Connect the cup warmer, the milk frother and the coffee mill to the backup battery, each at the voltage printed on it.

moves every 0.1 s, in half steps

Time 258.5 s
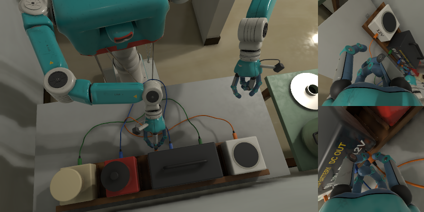C570 R496693283505572431494569572000t500485623i513500625m500483579r491500623e421648324 L572662320510576435512435425000t500482596i521500623m500516568r479500623e595620423

R502500499
R501500496
R501500496
R501498496
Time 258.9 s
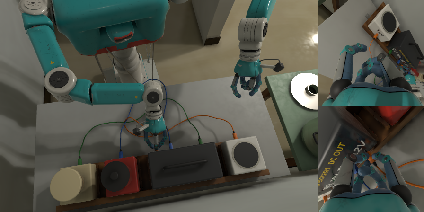C570 R496693282505572431494569572000t500485623i513500625m500483579r491500623e421648324 L572662320510576435512435425000t500483596i521500623m500516568r479500623e595620423

R499496496t500500499
R499496496t500501499
Rt500501498
R501498496
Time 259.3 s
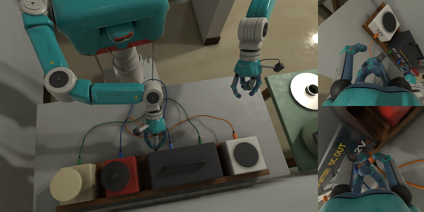C570 R496693282505572431494569572000t500486622i513500625m500483579r491500623e421648324 L572662320510576435512435425000t500483596i521500623m500516568r479500623e595620423

Rt500502499
hold
hold
hold
R499498496494500498500
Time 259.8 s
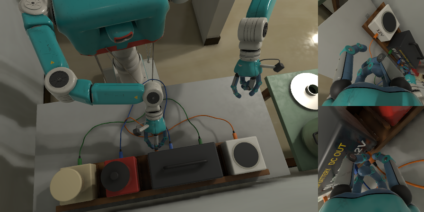C570 R496693282505572431494569572000t500487622i513500625m500483579r491500623e422648324 L572662320510576435512435425000t500482596i521500623m500516568r479500623e595620423

R499498496490500497500
R500496494488500497500
R500496494488500499500
R500498494
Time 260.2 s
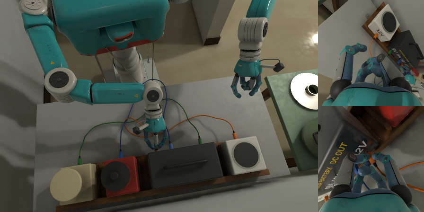C570 R496693282506567426495575566000t500487621i513500625m500483579r491500623e421648324 L572662320510576435512435425000t500483596i521500623m500516568r479500623e595620423

R500498492
hold
R499500496
hold
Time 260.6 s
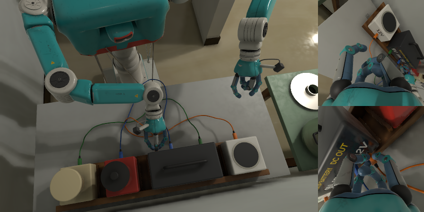C570 R496693281506566425495575566000t500487621i513500625m500483579r492500623e421649324 L572662320510576435512434425000t500482596i521500623m500516568r479500623e595620423

hold
hold
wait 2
R499496496
hold
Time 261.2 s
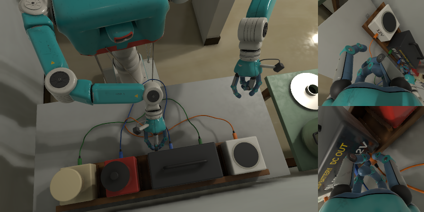C570 R496693281506566425495575566000t500488621i513500625m500483579r492500623e421649324 L572662320510576435512435425000t500483596i521500623m500516568r479500623e595620423

hold
R497494495
hold
R497494495
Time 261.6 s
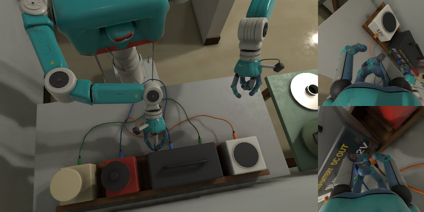C570 R496693281506566425495575566000t500488621i513500625m500483579r492500623e421648324 L572662320510576435512435425000t500482596i521500623m500516568r479500623e595620423

hold
hold
hold
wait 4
Rt500498502i486500493r514500491
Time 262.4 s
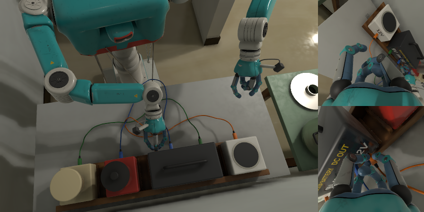C570 R496693281506566425495575566000t500488621i513500625m500483579r492500623e421648324 L572662320510576435512435425000t500482596i521500623m500516568r479500623e595620423

Rr515500491
Ri486500492
R499496496i485500492r513500492
hold
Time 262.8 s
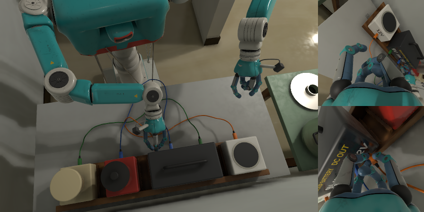C570 R496693281506566425495575566000t500485623i514500625m500483579r493500621e421648324 L572662320510576435512435425000t500482596i521500623m500516568r479500623e595620423

hold
Rr512500493
hold
hold
R499498496
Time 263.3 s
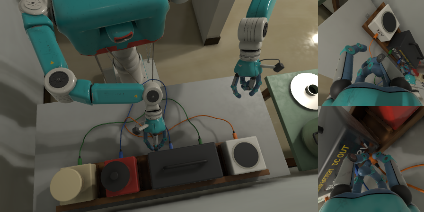C570 R496692281506566425495575566000t500485623i514500625m500483579r493500621e421648324 L572662320510576435512435425000t500483596i521500623m500516568r479500623e595620423

hold
R502498494
hold
hold
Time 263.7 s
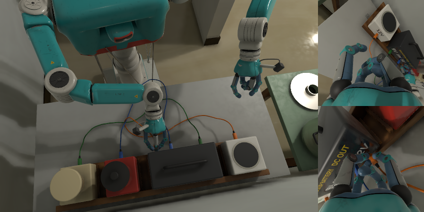C570 R496693280506566425495575566000t500485623i514500625m500483579r494500621e421648324 L572662321510576435512434425000t500482596i521500623m500516568r479500623e595620423

R500496494
R500496494498500499500
hold
hold
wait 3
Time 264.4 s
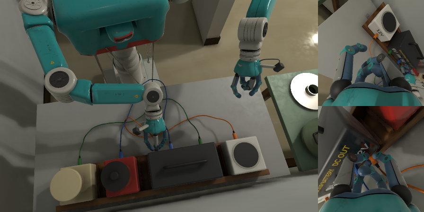C570 R496692280506566425495575566000t500485623i514500625m500483579r494500621e421648324 L572662320510576435512434425000t500482596i521500623m500516568r479500623e595620423

hold
hold
R502500494
hold
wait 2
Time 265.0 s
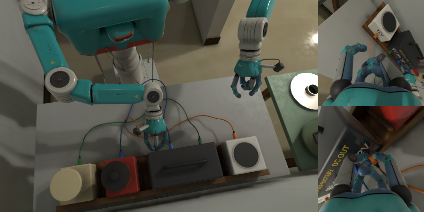C570 R496693280506566425495575565000t500485623i514500625m500483579r494500621e422648324 L572662321510576435512434425000t500483596i521500623m500516568r479500623e595620423

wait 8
R499498498
hold
R498498499
hold
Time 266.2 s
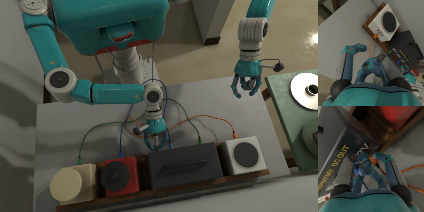C570 R496693280506566425495575565000t500485623i514500625m500483579r494500621e421648324 L572662320510576435512435425000t500483596i521500623m500516568r479500623e595620423

hold
Ri502500500r496500500
Ri507500500r492500500
Ri509500500r492500500
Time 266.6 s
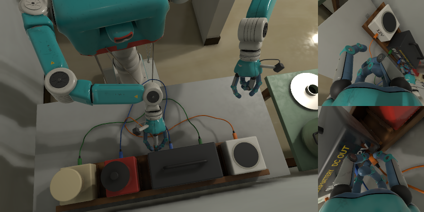C570 R496693280506565425495576565000t500485623i518500625m500483579r490500621e421648324 L572662320510576435512435425000t500482596i521500623m500516568r479500623e595620423

Ri508500500r492500500
Ri502500499r490500501
Ri498500499r493500502
Ri497500499
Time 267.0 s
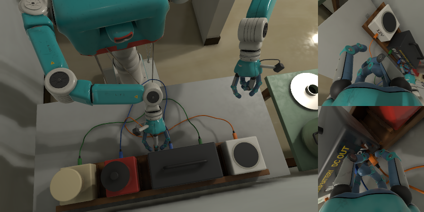C570 R496693280506565425495576565000t500485623i521500624m500483579r480500622e421648324 L572662320510576435512435425000t500483596i521500623m500516568r479500623e595620423

Ri498500499
Ri499500499r500500501
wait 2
R499496512
R497496520
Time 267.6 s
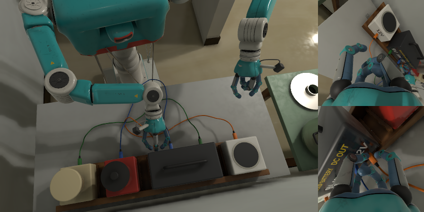C570 R496693281506566425495576565000t500485623i520500623m500483579r480500623e421648324 L572662320510576435512435425000t500482596i521500623m500516568r479500623e595620423

R496496524
R496496522e498492499
R498498514
hold
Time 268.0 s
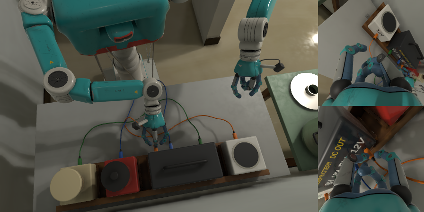C570 R495693285506565425495576565000t500485623i520500623m500483579r480500623e421647324 L572662320510576435512435425000t500483596i521500623m500516568r479500623e595620423

R499498502
hold
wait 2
Rt500490500
hold
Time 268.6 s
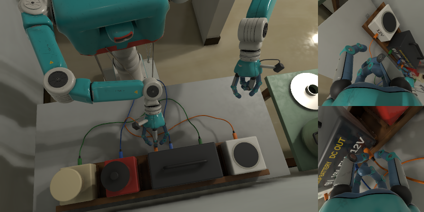C570 R495693285506566425495576565000t500483623i520500623m500483579r480500623e421647324 L572662320510576435512435425000t500482596i521500623m500516568r479500623e595620423

hold
hold
hold
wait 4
R496500501
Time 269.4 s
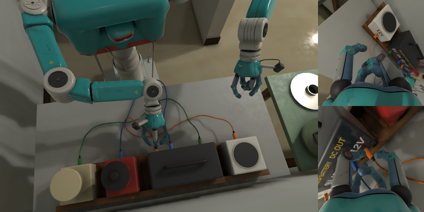C570 R495693285506566425495576565000t500475623i520500623m500483579r480500623e421647324 L572662320510576435512435425000t500482596i521500623m500516568r479500623e595620423

R494504500
R496504501
hold
hold
hold
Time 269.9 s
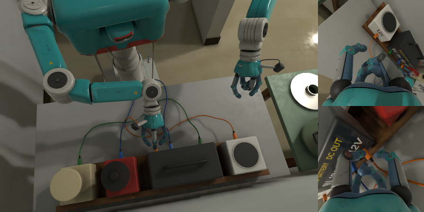C570 R495694285506566425495576565000t500475623i520500623m500483579r480500623e420648323 L572662320510576435512435425000t500483596i521500623m500516568r479500623e595620423

Ri492500501r508500501
hold
Ri492500500r508500500
Ri490500497r511500498
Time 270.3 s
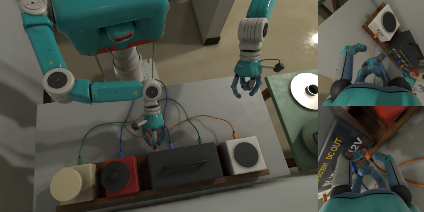C570 R495694285506566425495576565000t500475623i512500624m500483579r487500624e420648323 L572662320510576435512435425000t500483596i521500623m500516568r479500623e595620423

hold
hold
Ri491500497r507500497
Ri488500495r510500495
Ri487500495r512500493
